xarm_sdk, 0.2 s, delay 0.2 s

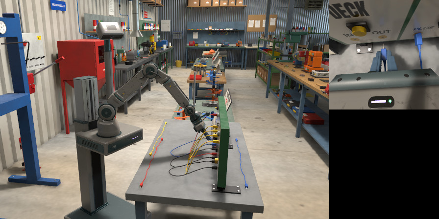R 610 358 87, 51 26 -82, 46 -89 1, 12. Base. Camera 1414 -1192 773, -58 77 -28, 80 60 0
arm.set_servo_cartesian([610.0, 358.2, 87.5, 179.6, -35.1, 27.8])
arm.set_gripper_position(92)
base.move(0.0, 0.0, 0.0)

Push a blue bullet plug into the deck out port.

arm.set_servo_cartesian([609.8, 360.5, 87.6, 179.6, -35.2, 27.9])
arm.set_gripper_position(0)
base.move(-0.1, 0.0, 0.0)
